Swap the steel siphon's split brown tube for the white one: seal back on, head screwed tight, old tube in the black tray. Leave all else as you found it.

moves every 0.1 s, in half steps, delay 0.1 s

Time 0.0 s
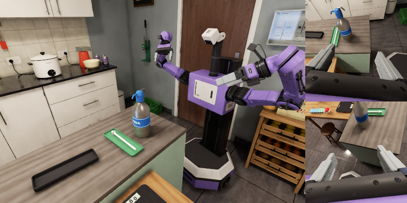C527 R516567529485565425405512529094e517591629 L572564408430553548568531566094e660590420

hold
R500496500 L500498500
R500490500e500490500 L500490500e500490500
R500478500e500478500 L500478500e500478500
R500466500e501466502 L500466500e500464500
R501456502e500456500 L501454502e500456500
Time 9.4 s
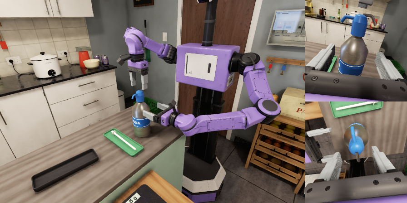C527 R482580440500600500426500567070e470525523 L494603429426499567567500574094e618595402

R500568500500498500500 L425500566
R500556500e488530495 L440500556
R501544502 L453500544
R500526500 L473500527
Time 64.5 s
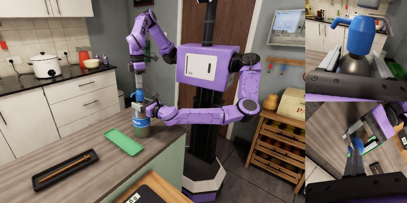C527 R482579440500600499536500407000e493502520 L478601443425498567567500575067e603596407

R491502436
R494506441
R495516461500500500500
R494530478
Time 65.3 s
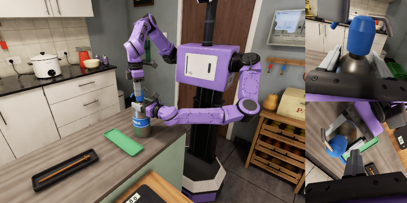C527 R481586428500600500536500407000e492508508 L478601443425498566566500575067e603596407

R447506531500486500500e465508530
R446502547500486500500
R459502565500486500500
R477502574500486500500
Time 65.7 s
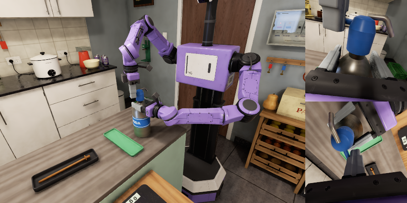C527 R474589432500600500542500409000e487510511 L478601443425498566566500575067e602596407

R501502577500486500500
R524502572500486500500
R544500560500486500500e503480558
R561500542502486499500e509482540
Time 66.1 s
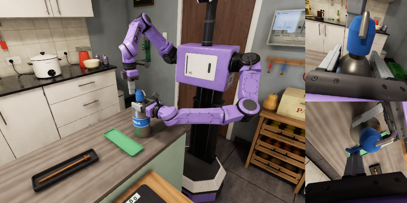C527 R473589447500600499551499414000e485505527 L478601443425498567567500575067e603596407

R572500519502486499500e514486517
R575502498502486499500e519486494
R571502472502486499500e520492469
R561502452502486499500e519500452
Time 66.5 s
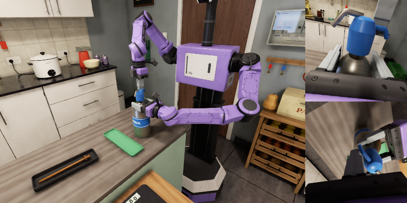C527 R484589451500600499557500418000e487503529 L478601443425498567567500575067e603596407

R543502433502486499500e514510437
R522502425500486500500e510520433
R495502422500486500500
R475502426499486498500
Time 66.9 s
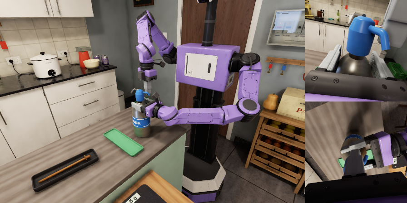C527 R493589439499600500565501424000e490505516 L478601443425498567567500575067e602596407

R450502437499486498500
R435502453499486498500
R422502478498486501500
R419502499498486501500
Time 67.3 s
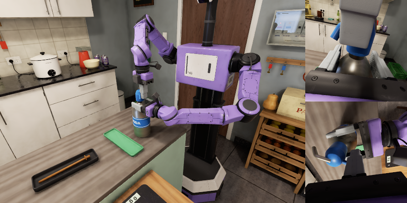C527 R487589430500600500570500429000e489510510 L478601443425498567567500575067e602596407

R423502525498486501500e463516527
R435502544500486500500
R453502562500486500500
R473502572500486500500
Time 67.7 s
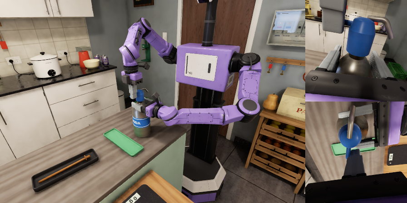C527 R473589433500600500577500436000e482513515 L478601443425498567567500575066e603596407

R498502576500486500500
R519502574500486500500
R544502562501486502500e496484559
R562502547503486500500
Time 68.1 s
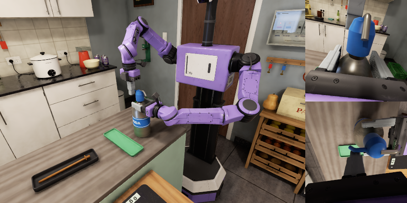C527 R473589446500600499582499443000e480510528 L478601443425498567567500575066e603596407

R572502522502486499500
R577500499502486499500
R571500475502486499500
R561502454502486499500
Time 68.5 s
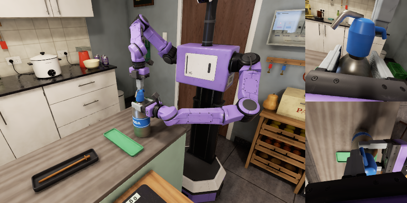C527 R484589451500600499586500449000e481508530 L478601443425498567567500575066e602596407

R545502436502486499500e516508436
R525502425500486500500
R498502422499486498500
R477502425499486498500
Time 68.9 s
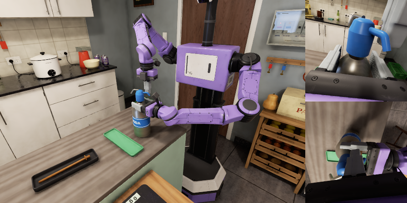C527 R493589441500600500590501457000e485508520 L478601443425498567567500575066e602596407

R455502436499486498500
R437502452500486500500
R424502474498486501500
R419502496498486501500e470528505
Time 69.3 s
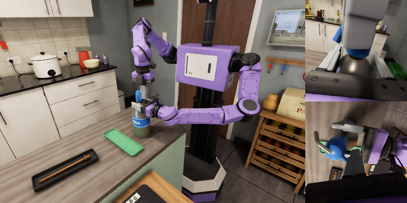C527 R487589430500600501594500465000e485513511 L478601443425498567567500575066e602596407

R423502522498486501500
R431502542500486500500
R449502560500486500500
R470502572500486500500
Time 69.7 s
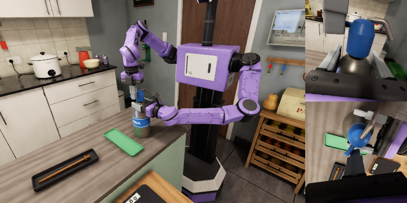C527 R474589432500600500596500473000e479517514 L478601443425498567567500575066e603596407

R496502575500486500500
R518502575500486500500e484490573
R541502562502486499500e492490560
R558502548502486499500e499490544
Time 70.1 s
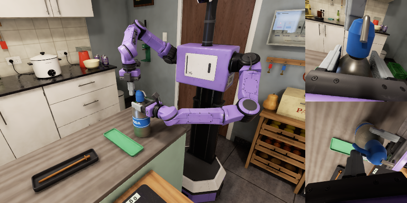C527 R472590445500600499598500481000e475515526 L478601443425498567567500575066e603596407

R572502525503486500500e509486516
R575502504503486500500
R574502478502486499500
R564502457502486499500
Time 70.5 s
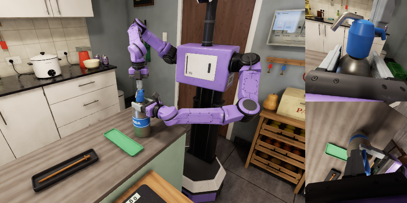C527 R485590450499600500600501491000e477513530 L478601443425498567567500575066e602596407

R547502438500486500500
R528502425500486500500
R502502421499486498500e510522433
R481502424499486498500e503530439
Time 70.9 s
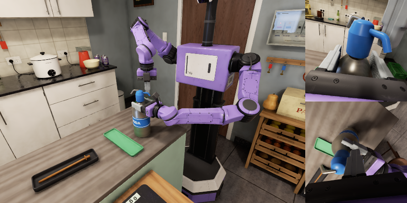C527 R493590442499600500600501498000e480512521 L478601443425498567567500575066e602596407

R463502437499486498500
R458498455499486498500
R466478474
R481454487
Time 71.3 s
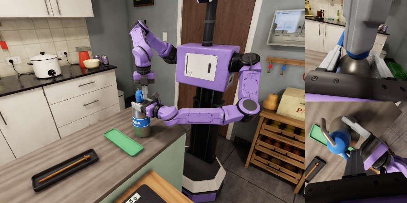C527 R489590430500600501600500507000e481517511 L478601443425498567567500575066e602596407

R492444499
R494450508498500501540
R489470523500500500540
R482486537500500500540e485494537
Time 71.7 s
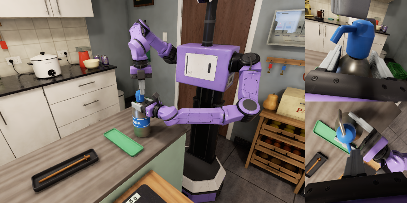C527 R486581430500600499600500509028e482514514 L478601443425498567567500575066e602596407

R475496551502500499522e477498549
R475500554e477500552
R480502538
hold
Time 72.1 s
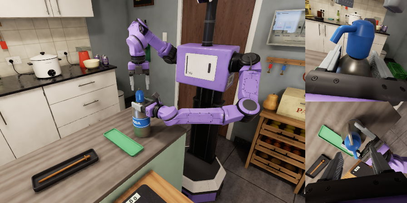C527 R483579438500600499600500509062e478514522 L478601443425498567567500575066e603596407

hold
hold
R497524500
R496546501
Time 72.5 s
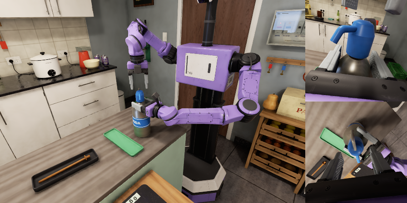C527 R482580439500600500600500509062e478514523 L478601443425498567567500575066e602596407

R496566501
R497568500
R497562500
R497550500e488518495
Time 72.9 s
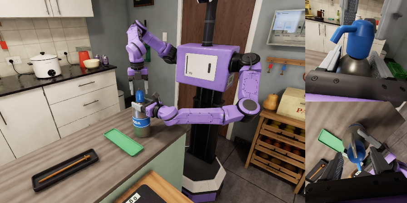C527 R482589440501600500600499509062e476516521 L478601443425498567567500575066e603596407

R497530500e490514498
hold
R499504498
R499502498500500500460
